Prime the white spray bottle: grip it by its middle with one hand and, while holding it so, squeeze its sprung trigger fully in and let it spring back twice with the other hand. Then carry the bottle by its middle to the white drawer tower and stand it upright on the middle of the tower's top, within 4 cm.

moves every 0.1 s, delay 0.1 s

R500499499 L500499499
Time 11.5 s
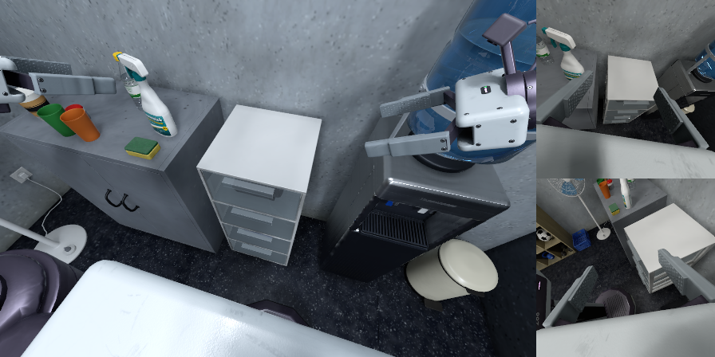C553 R544556316427557539549504587104e634547253 L428544334543546577588498452104e363541237

L498502506501497499500
L494507517502493498500
R501500499 L490513530503490497500
R501500499 L486518540503487497500
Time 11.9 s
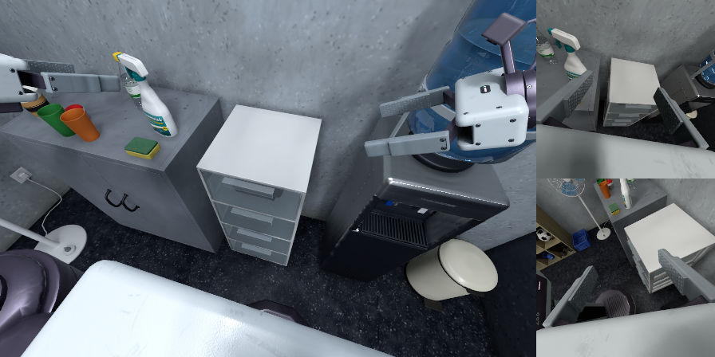C553 R544556317427557539549504587104e634547254 L426547341538544582591496460104e363542241

L485522544504484498500
L485525544506483498500
L487527542507484499500
L488529540507484500500
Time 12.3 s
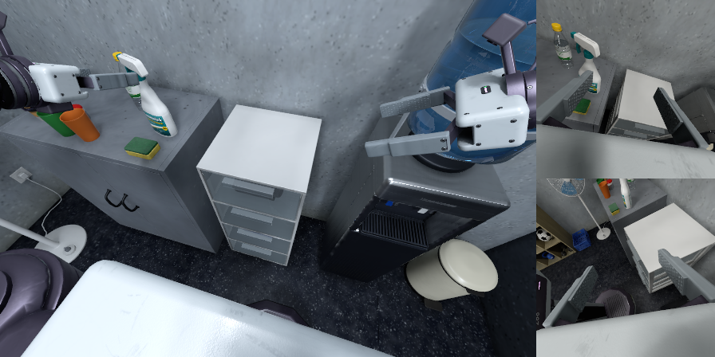C553 R544556316427557539549504587104e634547253 L420557360520537591598495480104e363543253

R500499498 L490530539506483500500
L491532538506483501500
L494533536506482501500
L496535533506482501500
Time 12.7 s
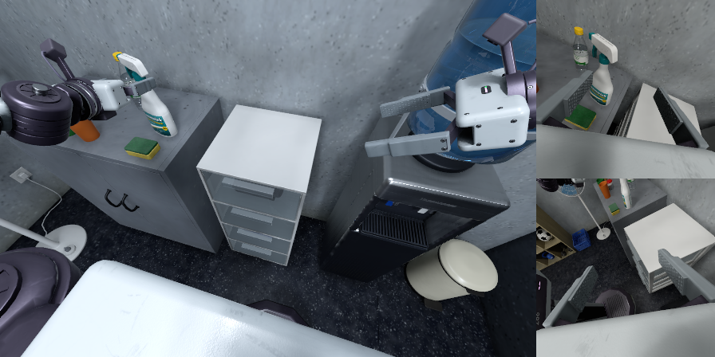C553 R544556316427557539549504587104e634547253 L416571377497529596600497504104e365547271

L498534530505482502500
L499533527504481502500
L502533523503480501500e525525553
L504532520502481501500e529522550
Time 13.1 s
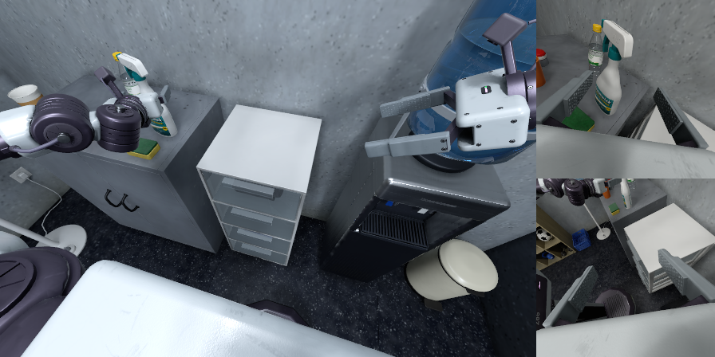C553 R544556316427557539549504587104e634547253 L416588390468524592594497533104e373556291

L505528518501481501500
L507526516501481501500
L507527512499482501500
L507520509499485501500
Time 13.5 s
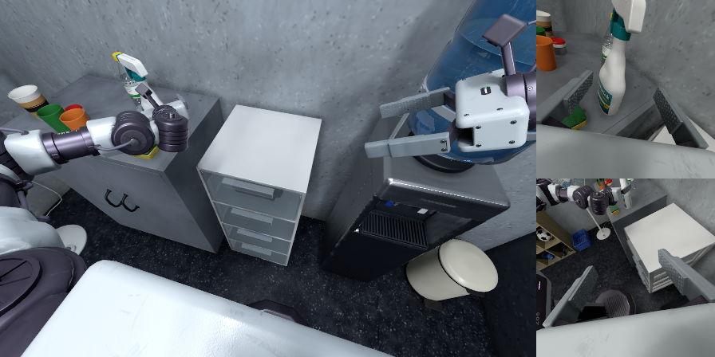C553 R544556316427557539549504587104e634547253 L418598396448523582584499554104e386568308

L506516506499487500500
L505512504499490500500
L503507501499494500500
hold
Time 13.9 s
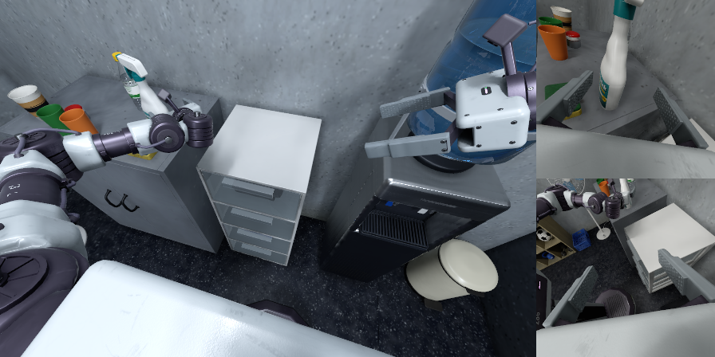C553 R544556316427557539549504587104e634547252 L420603398436524573576500566104e395575314

L500499499
hold
hold
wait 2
L500499498
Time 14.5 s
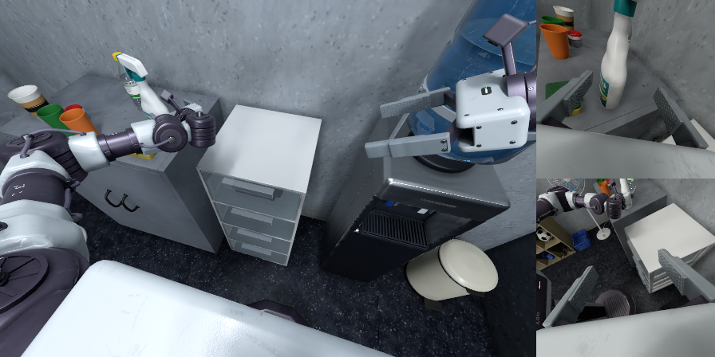C553 R544556316427557539549504587104e634547253 L420603398436524573575500566104e395575314

L500498498
L500498498
hold
hold
L491501504501497501481
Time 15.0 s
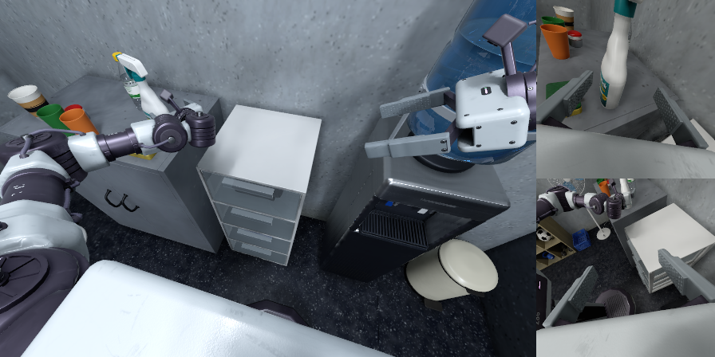C553 R544556316427557539549504587104e634547253 L420603398436524573575500566104e395575314

L481504510501494501500
L473506515501492501500
L469507517501491501500
L468506517501490501500
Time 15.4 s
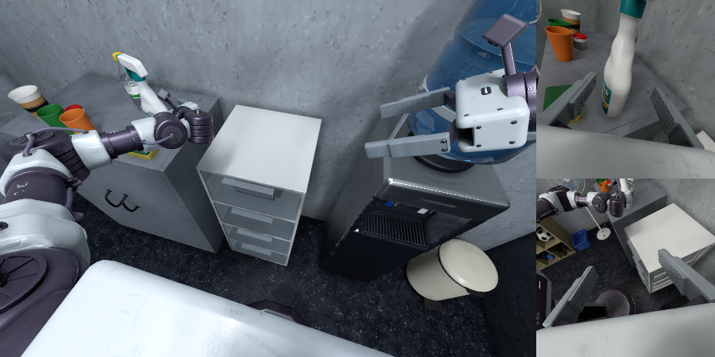C553 R544556316427557539549504587104e634547253 L411605403429522567569500572085e397575316

L468505516501490502500
L473504514501491502500
L478503511501493501500
L483502508501495500500
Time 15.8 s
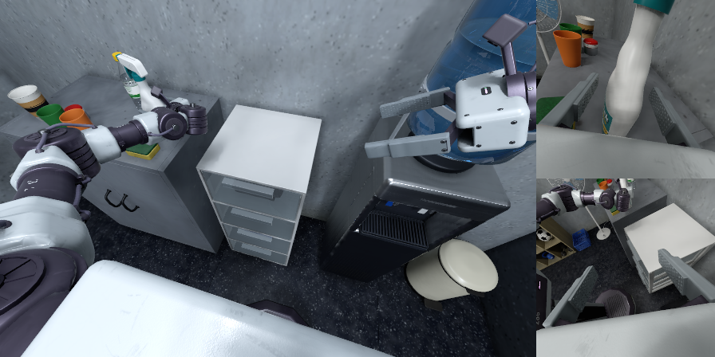C553 R544556316427557539549504587104e634547252 L399608410420520557558501581085e402575319

L488501505501496500500
hold
hold
hold
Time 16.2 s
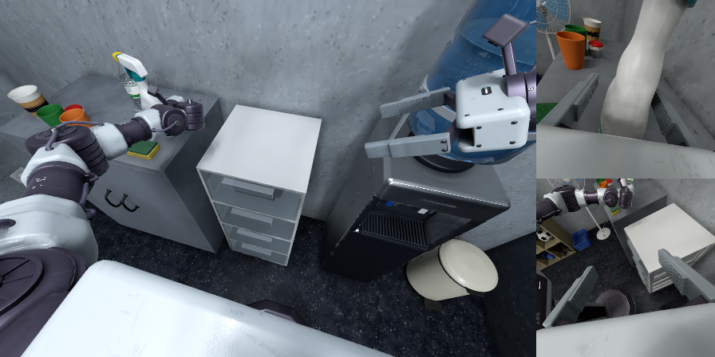C553 R544556316427557539549504587104e634547252 L395609412417519553554500584085e403576320

hold
R500499498500500500479 L500499499500500500460
L500499499500500500460
L500499499500500500460
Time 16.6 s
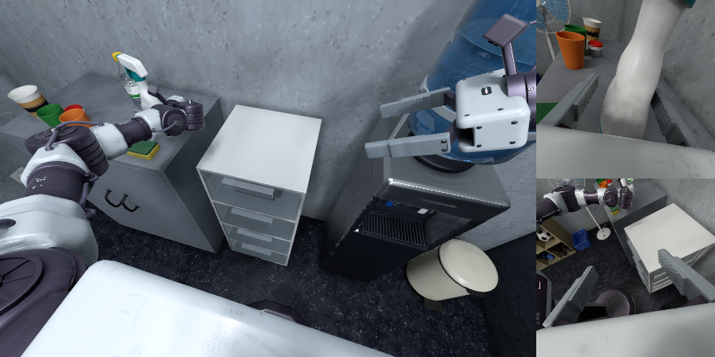C553 R544556316427557539549504587098e634547252 L394609412417519553554500584083e403576320

L500499499500500500460
L500499498500500500460
L501498498500500500460
L500498498500500500460
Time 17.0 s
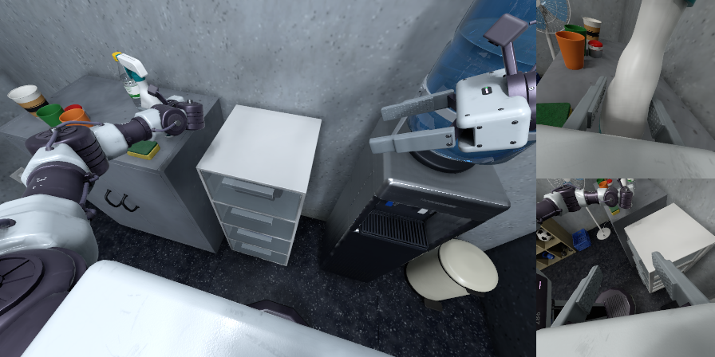C553 R544556316427557539549504587083e634547252 L395609412418519553554500584056e403576320

L500498499500500500490
R500500499 L500497499500500500490
R498500501500499500500 L502492499500502500490
R494501505500497501500 L504485499501505500500
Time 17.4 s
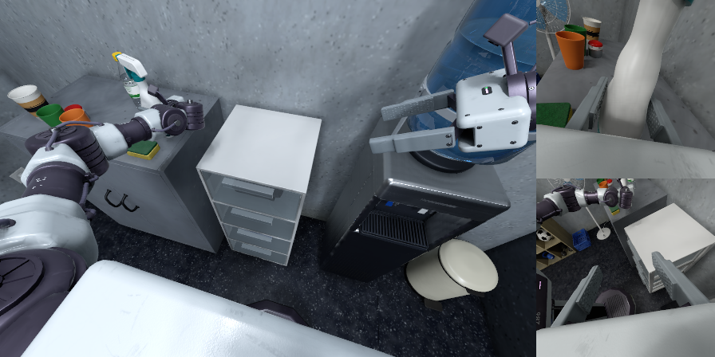C553 R543556316427557538549504587083e634547253 L395609412418519553555500584055e403575319

R488501510500494501500 L511478497501509500500
R482503516500491502500 L520474494501512500500
R475505524500489503500 L534476490500515500500
R470506531500488505500 L545481487500517501500
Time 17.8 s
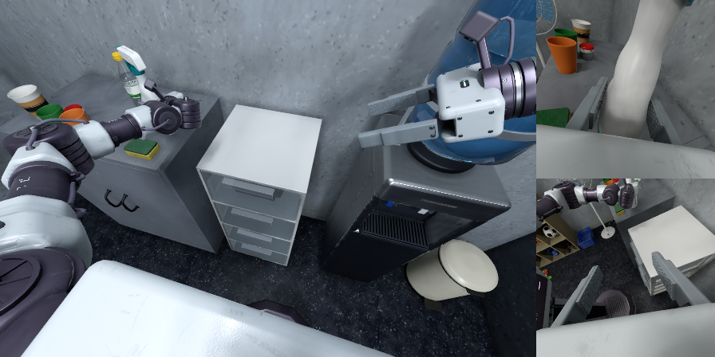C553 R537557322422555530540505592083e629549264 L401601411426520565566500575055e396571316

R468507535500489505500 L553487485501517501500
R468507537501490506500 L555492483501517500500
R469507536502491506500 L555495482500516500500
R470507536502493506500 L555496480500516500500e506489508
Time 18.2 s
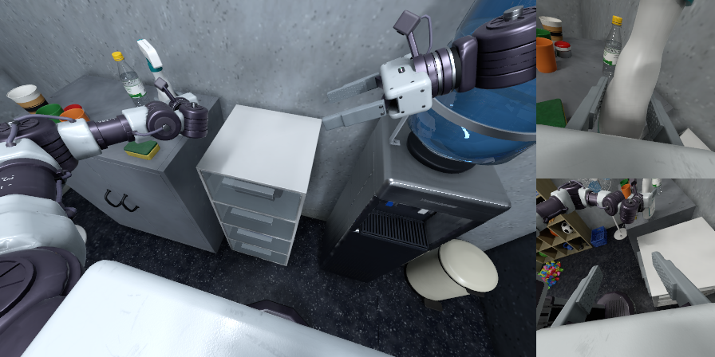C553 R522561339414548515521508597083e616551281 L425598404447519583584500554055e395567315

R471506536502494506500 L555498480501516500500e510488511
R471507537503495507500 L556498480501516500500e514489513
R471507537504496507500 L556499480500516500500
R473507537504497507500 L556499479500515500500
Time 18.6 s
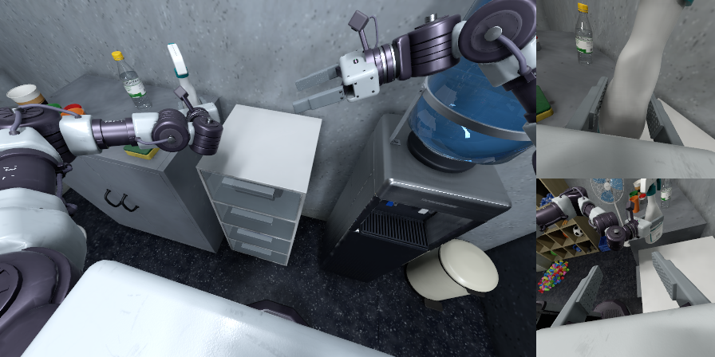C553 R511564353409541509513507599083e601551293 L445598397465519592593500536055e399562320

R474506536504498507500 L555498478500516500500
R475506534504498507500 L555496477500516500500
R478505530504499506500 L550495478501515500500e522488514
R482504525503500505500 L544495480501514500500
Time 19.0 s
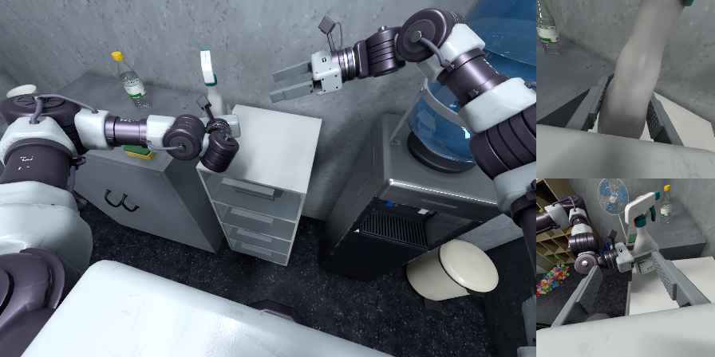C553 R500567369405531506508503600083e584550302 L467598388486520597599500514055e407560325

R488502518503500504500 L535493483500512500500
R493500511 L524493487500508500500
R496499504501501501500 L513494492
R499498500501501501500 L506495496501502500500
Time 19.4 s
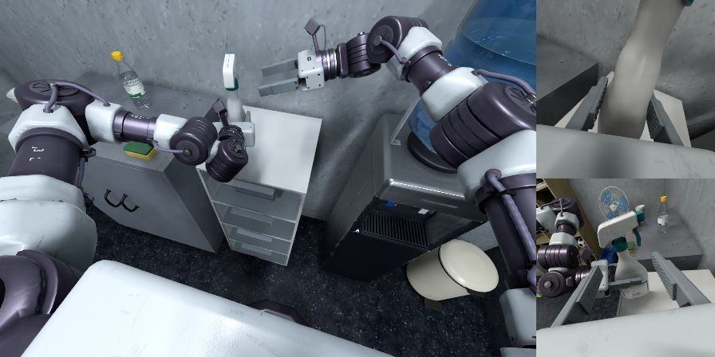C553 R495568377404527507507500600083e575548305 L480596382501519598600500499055e411557327

hold
R501499497
hold
hold
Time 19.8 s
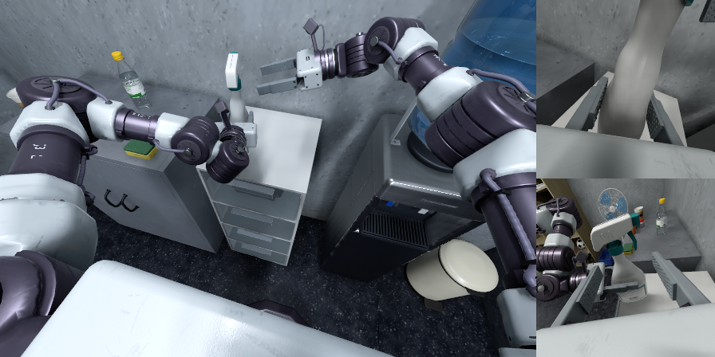C553 R495569377404526507508500600083e575548305 L480596382502519598600500498055e411556327

hold
R501498494
R501498493 L501496497
R502498494
hold
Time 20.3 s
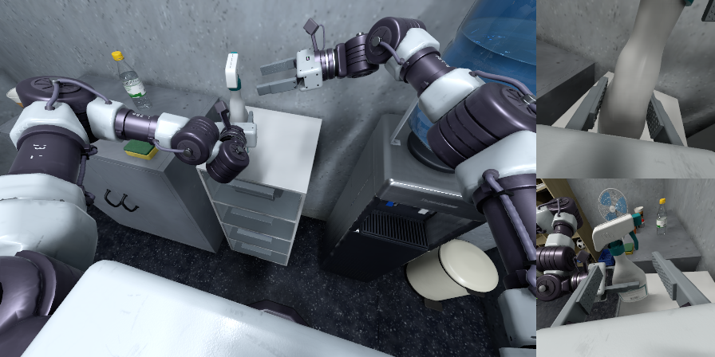C553 R495568376404526507508500600083e576549304 L480596382502519598600500498055e411557327

L501498498
hold
hold
R489502497500499500500
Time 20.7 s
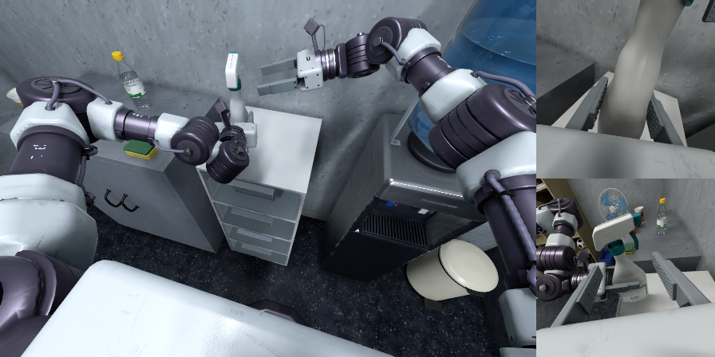C553 R495568376404526507508500600083e576549304 L480596382502519598600500498055e411557327

R476505497
R465508497500498500500
R464509498
R468507498501499500500
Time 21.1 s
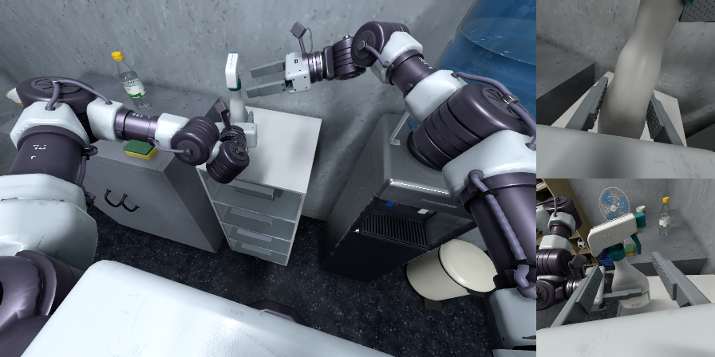C553 R482572376404526505505500600083e566550307 L480596382502519598600500498055e411557327

R475506498
R483503497
R490502497
R495500497
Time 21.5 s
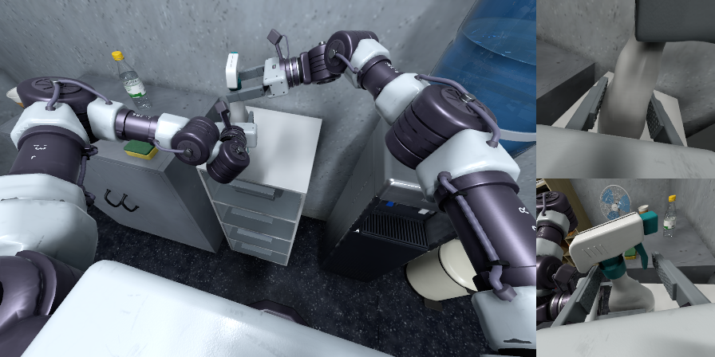C553 R474574377404526505505500600083e560551307 L480596382502519598600500498055e411557327

hold
hold
hold
R501499496500500500460
R501499496500500500460
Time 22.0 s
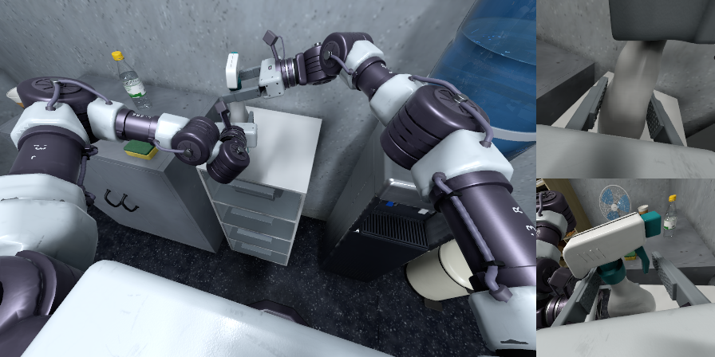C553 R473574377404526505505500600083e559551307 L480596382502519598600500498055e411557327

R501499496500500500460
R501498496500500500460
R501498496500500500466
hold
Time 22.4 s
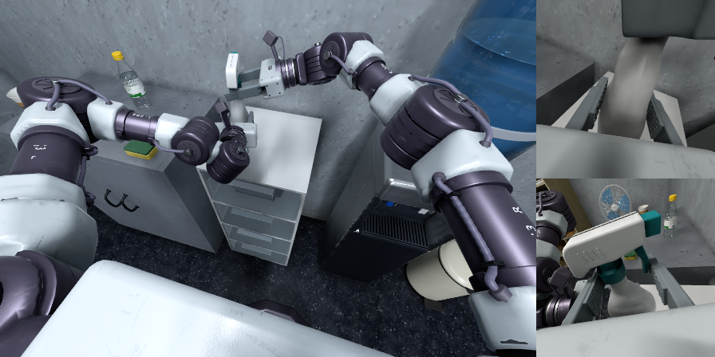C553 R473574377404526504505500600062e559551307 L480596382502519598600500498055e411557327

hold
hold
hold
hold
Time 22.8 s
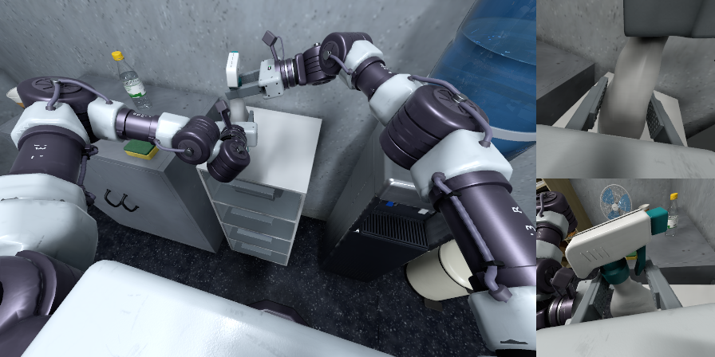C553 R473574376404526504504501600051e559551307 L480596382502519598600500498055e411557327

R501498496500500500500
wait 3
R501498496500500500500
hold
hold
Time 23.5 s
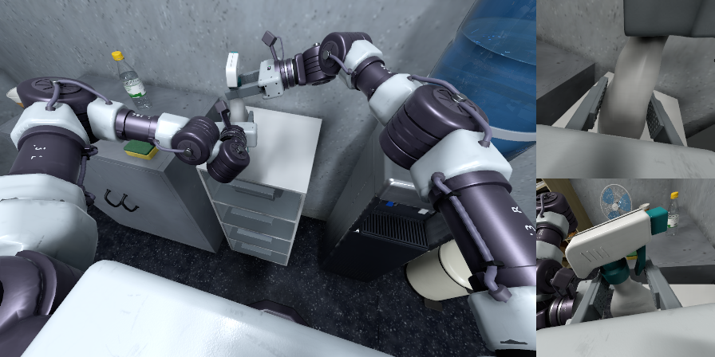C553 R473574376404527503504503600050e559551308 L480596382502519598600500498055e411557327

hold
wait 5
R502498497501500500523
R503498499503501500500
R502498498
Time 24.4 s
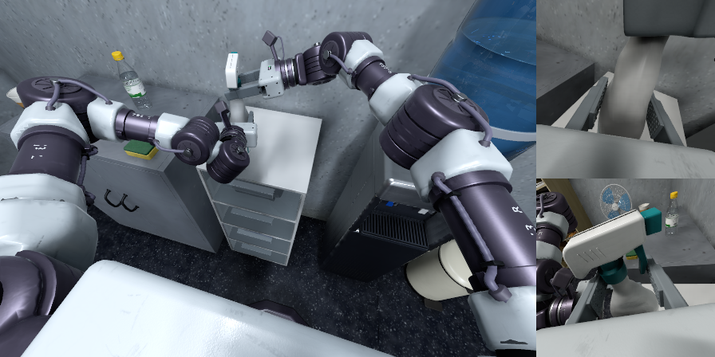C553 R473574377404527504505501600064e559550307 L480596382502519598600500498055e411556327

R502499497502500500500
hold
hold
hold
hold
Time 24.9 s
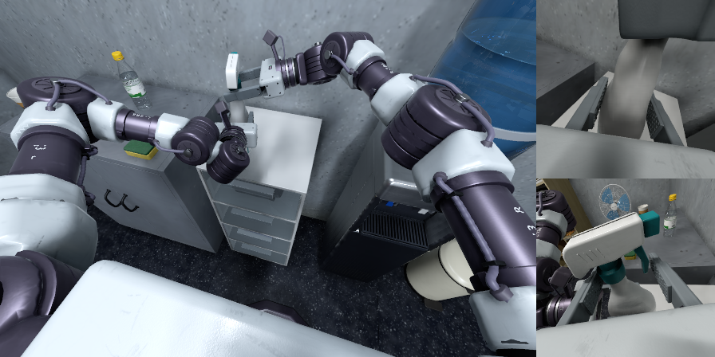C553 R474574377404527505505500600074e559551307 L480596382502519598600500498055e411557327

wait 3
R500499497500500501462
hold
hold
R501498496
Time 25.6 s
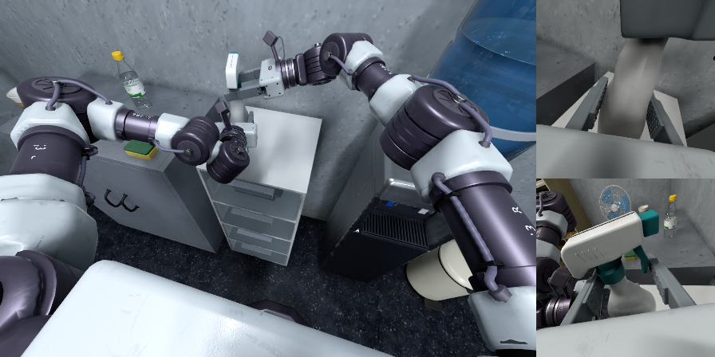C553 R473574377404526504505500600062e559551307 L480596382502519598600500498055e411557327

hold
hold
hold
hold
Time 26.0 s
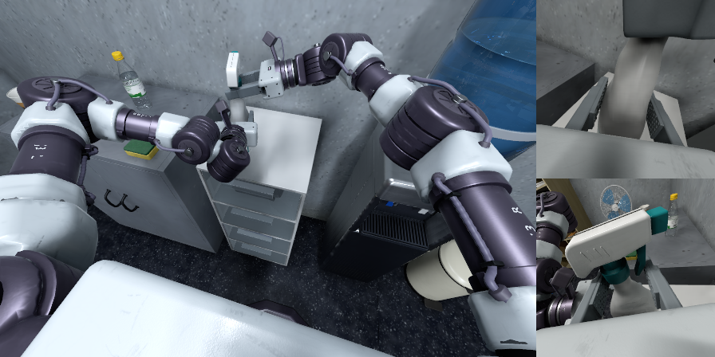C553 R473574376403526504504501600051e559551307 L480596382502519598600500498055e411557327

hold
hold
R501498496500500500500
hold
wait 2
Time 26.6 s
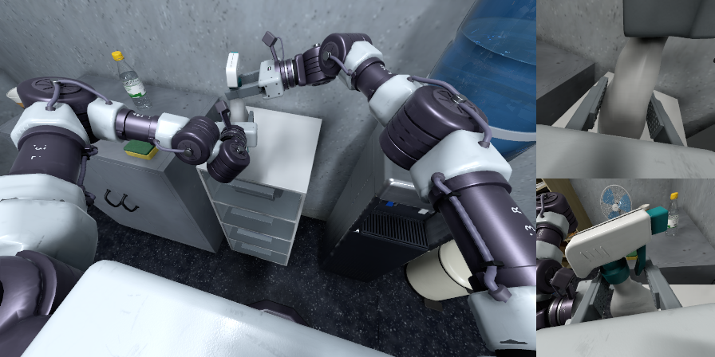C553 R473574376404526504504502600050e559551308 L480596382502519598600500498055e411557327

hold
R501498496500500500500
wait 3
R501498497501500500532
hold
hold
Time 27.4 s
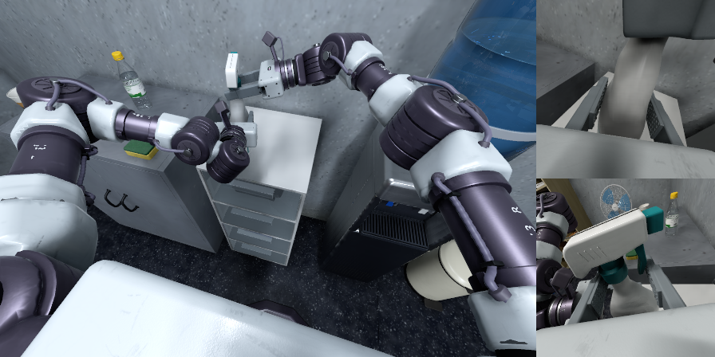C553 R473574376404526504504502600063e559551307 L480596382502519598600500498055e411556327

hold
hold
hold
R506498496501501500500
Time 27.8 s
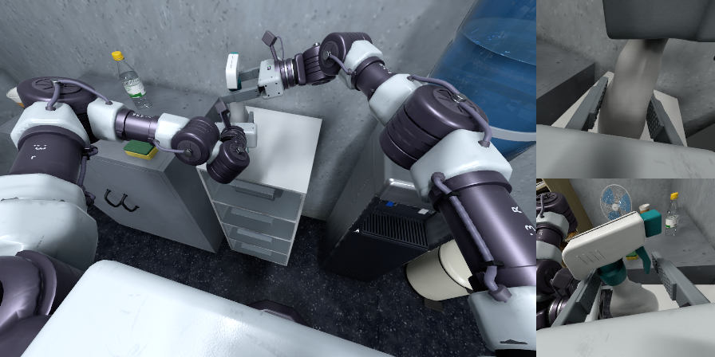C553 R473574376404526504504502600082e559551308 L480596382502519598600500498055e411557327

R518494497503501500500
R531488498
R540482497 L503496499
R543478496500501500500 L505497503
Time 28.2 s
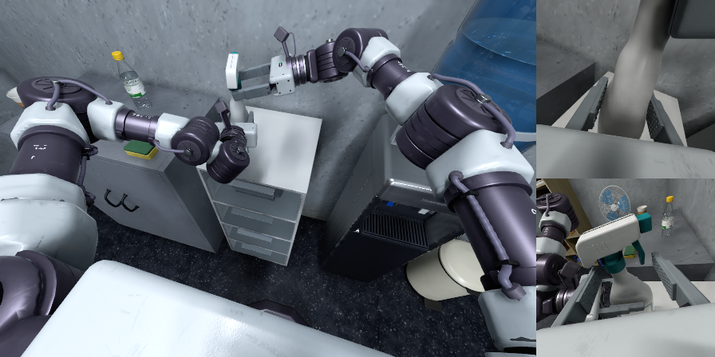C553 R486569377404526506506499600082e568549306 L481596382502519598600500498055e411557327

R543475497500502500500 L510499511500499500500
R540473497500502500500 L517501521
R537470498500502500500 L523506530500499500500
R531471499500503500500 L526510534500498500500
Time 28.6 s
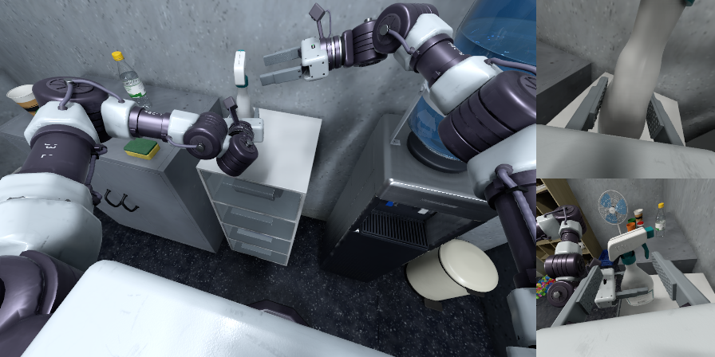C553 R502558377404527509509499600082e579542303 L488599393500519598600500500055e418557331

R523474499 L526515534
R516479498500502501500 L524519529500499500500
R509485498 L518518523501499500500
R505491497500501500500e492494502 L512517514500499500500
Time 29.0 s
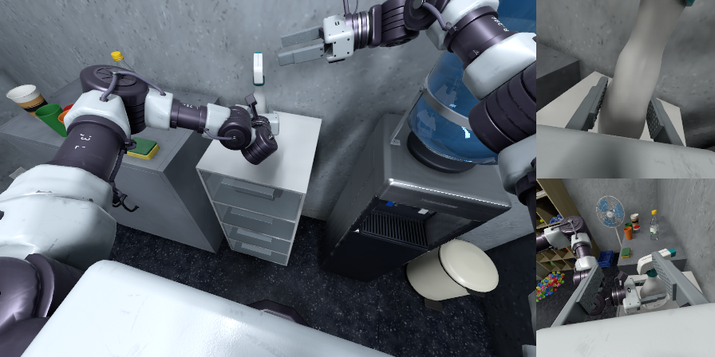C553 R508551378404526512512500599082e582537301 L496607404498519598600500502055e434556335

Re491496503 L507514508500499500500
R499497496 L503509503
L502503500
L501498498
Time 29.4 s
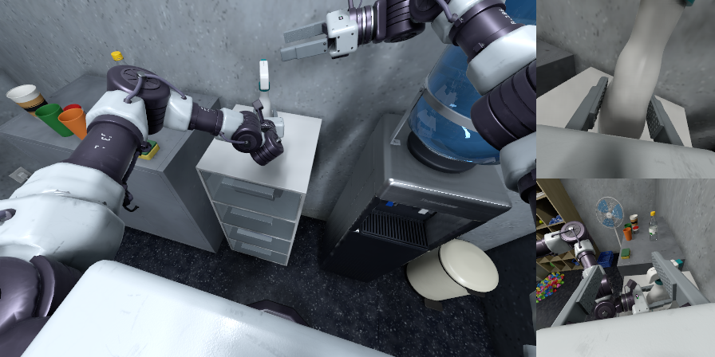C553 R508550378404526512512500599082e581536301 L498612407497519598600500503055e440557336

R501499496
hold
hold
L500499498
L500502498
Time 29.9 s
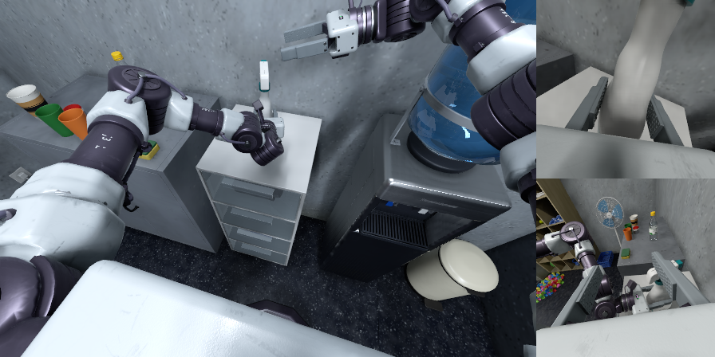C553 R508550378404526512512500599082e581536301 L498612407497519598600500503055e440557336

L501503498
L501502498
L501504498
L501497498
